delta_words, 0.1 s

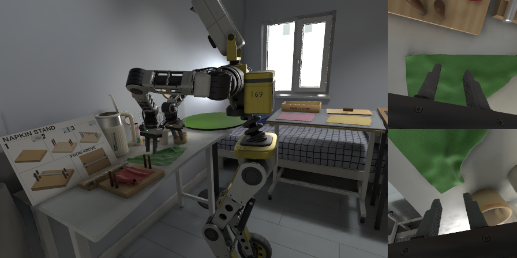R -118 412 1277, 17 93 33, -83 -5 55, 36. L -249 414 1095, -10 99 -9, -84 -3 54, 37. Base. Camera 1240, -2 28 96, 100 7 0

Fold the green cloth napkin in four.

R right 8 up 2 away 9 tipnear 1 ccw 9 tipright 2 open 4 L right 47 up 2 near 15 tipnear 4 ccw 9 open 3 B500500500
